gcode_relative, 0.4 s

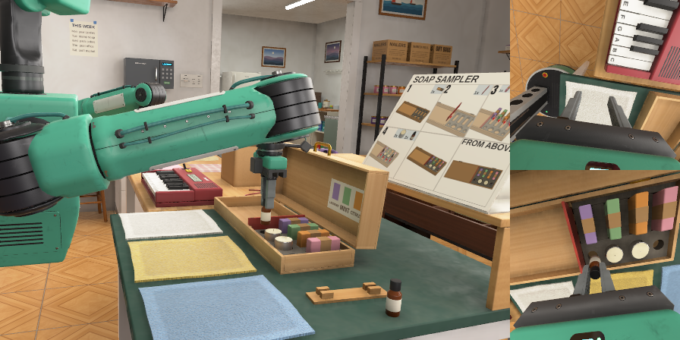R 585 44 106, 0 0 -100, -1 -100 0, 18. L 346 393 144, 0 0 -100, 100 -1 0, 51. Base. Camera 154 -957 379, 36 92 -17, 93 -36 5

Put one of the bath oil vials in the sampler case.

T1 G91 G1 X0.2 Y5.2 Z-14.2 A0.0 B0.0 C0.0 S13.2
